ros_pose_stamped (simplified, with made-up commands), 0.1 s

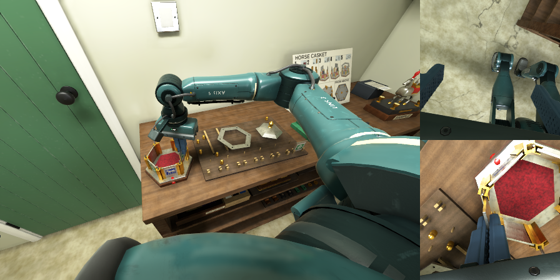R 450 -131 107, 0 -1 -100, 66 75 -1, 2. L 304 263 233, 1 0 -100, 0 -100 0, 110. Base. Head -29 43. Camera 101 -41 481, 63 -36 -69, -49 -87 0
right_pose: {position: {x: 0.4497, y: -0.1307, z: 0.1071}, orientation: {x: -0.351, y: -0.936, z: 0.006, w: 0.000}}
right_gripper: {position: 0.0022}
left_pose: {position: {x: 0.3039, y: 0.2626, z: 0.2330}, orientation: {x: -1.000, y: 0.000, z: -0.003, w: 0.002}}
left_gripper: {position: 0.1100}
base: {forward: 0.0000, left: 0.0000, turn_left: 0.000}
head: {pan: -0.514, tilt: 0.758}

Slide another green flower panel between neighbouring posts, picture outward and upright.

right_pose: {position: {x: 0.4497, y: -0.1307, z: 0.1021}, orientation: {x: -0.351, y: -0.936, z: 0.006, w: 0.000}}
right_gripper: {position: 0.0002}
base: {forward: -0.0002, left: -0.0002, turn_left: 0.000}
